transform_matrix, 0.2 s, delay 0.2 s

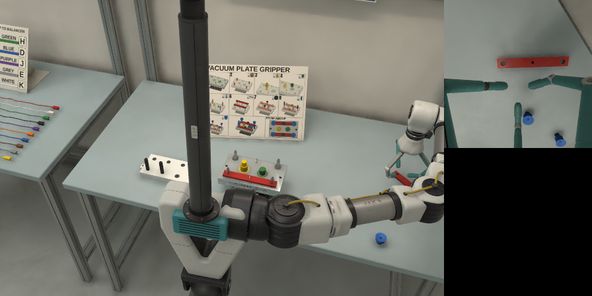R 546 -582 54, -1 1 -100, -98 -21 1, 46, tips 0 -29 167, 25 14 167, -25 15 168. Base. Camera -662 -225 1246, 71 17 -68, 22 -98 -2
matrix: 0.215 -0.977 -0.008 0.546 -0.977 -0.215 0.010 -0.582 -0.011 0.006 -1.000 0.054; gripper: 0.046; thumb: 0.000 -0.029 0.167; index: 0.025 0.014 0.167; middle: -0.025 0.015 0.168
base: 0.000 0.000 0.000

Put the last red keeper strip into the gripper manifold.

matrix: 0.252 -0.968 0.002 0.563 -0.968 -0.252 -0.003 -0.642 0.004 -0.001 -1.000 0.014; index: 0.025 0.015 0.167; middle: -0.025 0.015 0.167
